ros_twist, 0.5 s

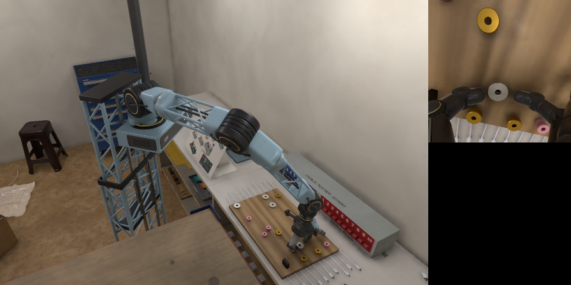R 790 -41 30, 0 1 -100, 52 85 0, 45, tips 0 -36 158, 30 125 157, 0 33 160, -30 125 157. Base. Camera 758 -1016 1156, -30 79 -53, 94 34 -2

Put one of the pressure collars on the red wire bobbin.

twist: {linear: {x: 0.000, y: 0.000, z: 0.000}, angular: {x: 0.00, y: 0.00, z: 0.00}}
gripper: {position: 0.032}
thumb: {thumb_x: 0.000, thumb_y: 0.014, thumb_z: 0.001}
index: {index_x: 0.000, index_y: 0.000, index_z: 0.000}
middle: {middle_x: 0.000, middle_y: -0.019, middle_z: 0.000}
ring: {ring_x: 0.000, ring_y: 0.000, ring_z: 0.000}
cmd_vel: {linear: {x: 0.000, y: 0.000}, angular: {z: 0.000}}
